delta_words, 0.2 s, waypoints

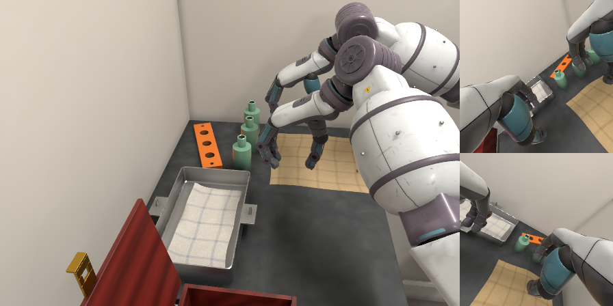R 144 475 847, 0 100 0, -96 0 28, 52, tips 21 22 153, 30 94 154, 6 94 154. L 117 472 661, 1 100 0, 96 -1 -28, 51, tips 21 -22 153, 30 -94 154, 6 -94 154. Base. Camera 622, -2 57 82, 100 3 0

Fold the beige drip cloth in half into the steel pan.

R right 35 down 17 away 37 tipnear 1 cw 2 close 1t500500500i500500500m500500500 L right 33 down 17 away 37 cw 2 open 1t500500500i500500500m500500500 B500500500
